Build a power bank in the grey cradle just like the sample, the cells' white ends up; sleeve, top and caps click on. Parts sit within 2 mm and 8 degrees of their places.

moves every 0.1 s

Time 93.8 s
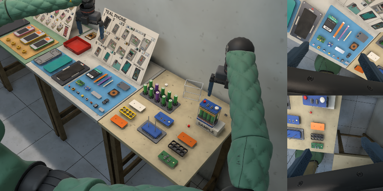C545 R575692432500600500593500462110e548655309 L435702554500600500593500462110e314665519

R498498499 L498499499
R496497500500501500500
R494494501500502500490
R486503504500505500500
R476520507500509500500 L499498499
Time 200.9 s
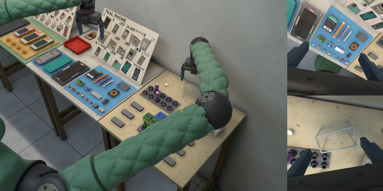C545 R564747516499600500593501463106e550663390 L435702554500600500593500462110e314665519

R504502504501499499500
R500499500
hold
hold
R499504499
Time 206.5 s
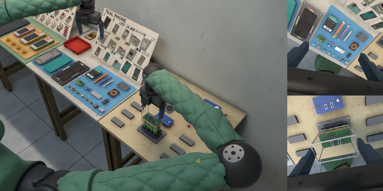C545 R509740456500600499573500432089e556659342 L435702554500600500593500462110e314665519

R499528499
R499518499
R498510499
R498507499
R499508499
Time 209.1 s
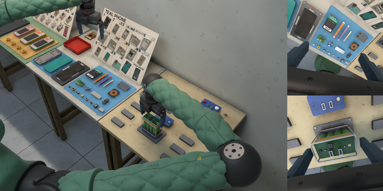C545 R509749456500600500573500432104e557661343 L435702554500600500593500462110e314665519

R506479508
R514479516500500500503
R521491526
R526508531
R525524529e500504533
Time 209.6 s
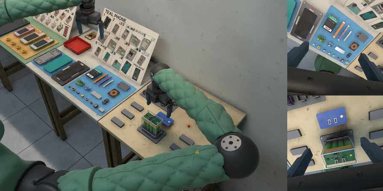C545 R518744466500600500573500432107e556659349 L435702554500600500593500462110e314665519

R521533523e501509532
R512537513e502511526
R505537505e502511522
R500528501e501509519
R499515500e500506515
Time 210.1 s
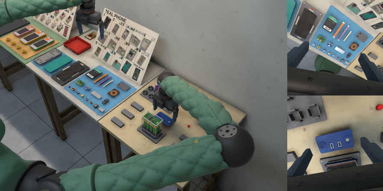C545 R525763473500600500573500432107e557663359 L435702554500600500593500462110e314665519

R498506499e500504510
R499501499
R499499499
hold
R499499499
R499502499
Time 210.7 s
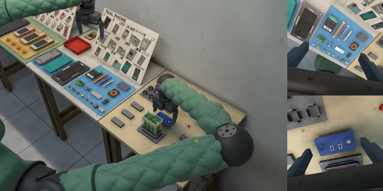C545 R524765473500600500573500432107e557664359 L435702554500600500593500462110e314665519

R499505499
R499507499
R500507499
hold
R499499500
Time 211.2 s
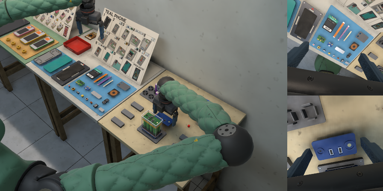C545 R525769473500600500573500432107e558665360 L435702554500600500593500462110e314665519

R498498500500500500475
hold
hold
hold
hold
hold
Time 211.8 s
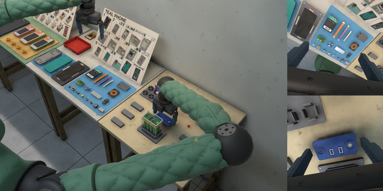C545 R525769473500600500573500432104e557665361 L435702554500600500593500462110e314665519

hold
R499498499
hold
hold
R499492499
R499484499500500500504
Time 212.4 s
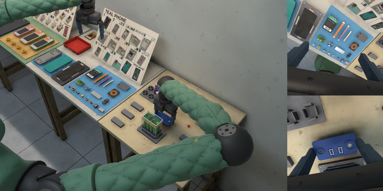C545 R525767473500600500573500432089e557665360 L435702554500600500593500462110e314665519

R499471500
R498460499
R496451497e497489494
R493451492e497490491
R483464481e498493488
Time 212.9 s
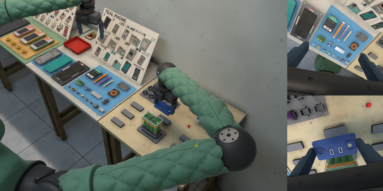C545 R523746471500600500573500432089e556659353 L435702554500600500593500462110e314665519

R474476471e500498484
R470488466e501502484
R471497468e501503489
R478503477e502504495
R488504488
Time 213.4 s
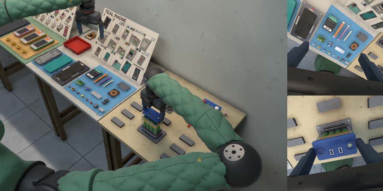C545 R509743457500600500573500432089e557660343 L435702554500600500593500462110e314665519

R495503495
hold
hold
hold
R499501499
R499503500
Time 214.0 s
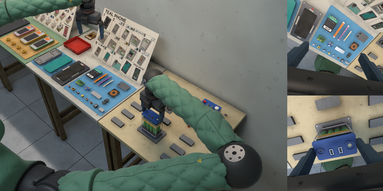C545 R509744456500600500573500432089e557661342 L435702554500600500593500462110e314665519

R499504500
R499503500
hold
hold
R498497499
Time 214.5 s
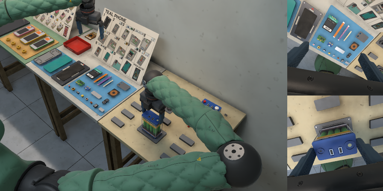C545 R509746456500600499573500432089e557661343 L435702554500600500593500462110e314665519

R498494499
R499494499
hold
hold
hold
R499500500
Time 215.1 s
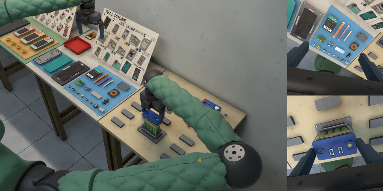C545 R509745456500600500573500432089e557661342 L435702554500600500593500462110e314665519

R499501500
R499502499
R498502499
hold
R499500499500501500500
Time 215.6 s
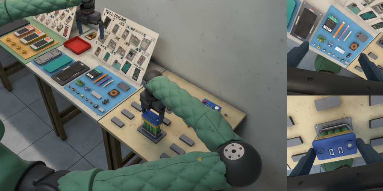C545 R509746456500600500573500432089e557661343 L435702554500600500593500462110e314665519

hold
hold
R498502499
R498506499
R499510499
R499513499
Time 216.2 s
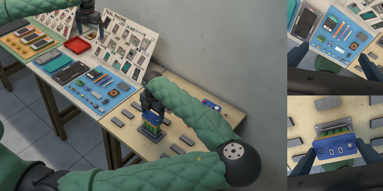C545 R509746456500600500573500431089e557661343 L435702554500600500593500462110e314665519

hold
R499511499
R499505499
R499499499
R499497499
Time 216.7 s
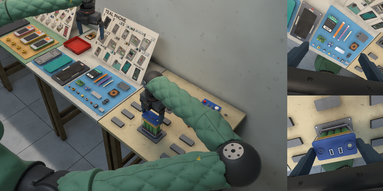C545 R509747456500600500573500431089e557661343 L435702554500600500593500462110e314666519

R499495499
hold
hold
hold
hold
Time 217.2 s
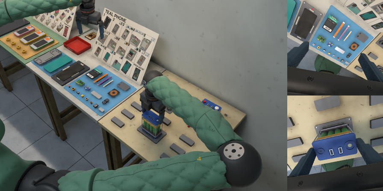C545 R509746456500600500573500431089e557661343 L435702554500600500593500462110e314665519

R499498499
R499499499500500500513
hold
hold
hold
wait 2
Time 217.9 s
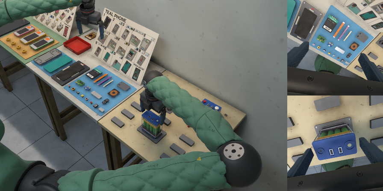C545 R509746456500600500573500431102e557661343 L435702554500600500593500462110e314665519

R499492499e500501505
R502485500e500500502
R517485503502503498500e500501498
R533490505503506496460e502504495
R545500507503508495460e504509495
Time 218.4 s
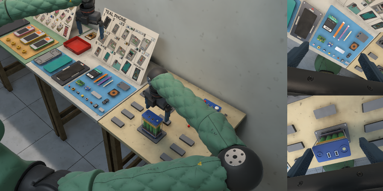C545 R517741457502600502570500428099e557662339 L435702554500600500593500462110e314665519

R550508508504509494460
R552512509504509494460
R551512509505508494469
R548520508505508495500
R541529506504507495500e505514507
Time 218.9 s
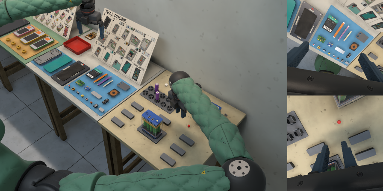C545 R544749462512599508557500418028e559669335 L435702554500600500593500462110e314665519

R529537504503505496500
R516539503502503498500
R506532501
R501520499
R499507499
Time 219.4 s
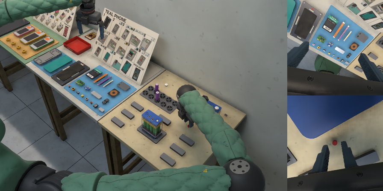C545 R553767463516598510553500415028e561674338 L435702554500600500593500462110e314665519

R498501499
hold
hold
R499502500
R499505500500500499500
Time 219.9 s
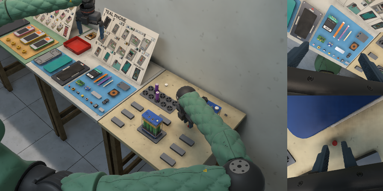C545 R553768463516598510553500415028e561674338 L435702554500600500593500462110e314665519

R499507499
R499506499
R499504499
hold
hold
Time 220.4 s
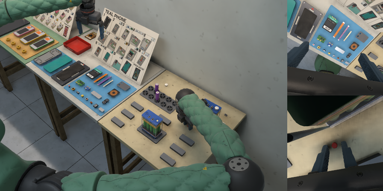C545 R553772463517598510553500415028e561674340 L435702554500600500593500462110e314665519

R499498499500500500480
hold
hold
hold
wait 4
R498492500
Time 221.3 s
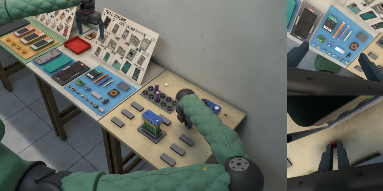C545 R553772463516598510553500415011e561674339 L435702554500600500593500462110e314665519

R498484500
R493471499e499495501
R487462498
R475460498
R464465497
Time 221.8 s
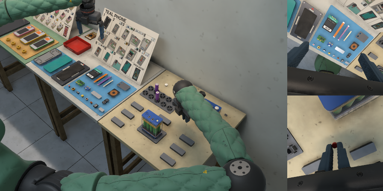C545 R547757463516598510553500415011e560671337 L435702554500600500593500462110e314665519

R457472497
R454476497
R453477496e494482516
R452477496e493481517
R452478496e492479519
